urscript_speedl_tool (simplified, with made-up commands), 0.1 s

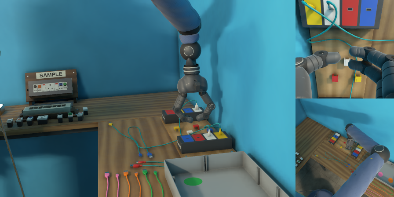R 147 456 1435, 1 100 -7, -100 1 -8, 15, tips 0 -20 158, 15 18 160, -15 18 160. Base. Camera 537, -2 24 97, 100 6 0

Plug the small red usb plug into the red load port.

speedl(in_tool([0.065, 0.090, -0.176, -0.01, -0.06, -0.88]), a=5)
rq_move(229)
set_thumb([0.000, 0.000, 0.000])
set_index([0.000, 0.000, 0.000])
set_middle([0.000, 0.000, 0.000])
set_base([0.000, 0.000, 0.00])
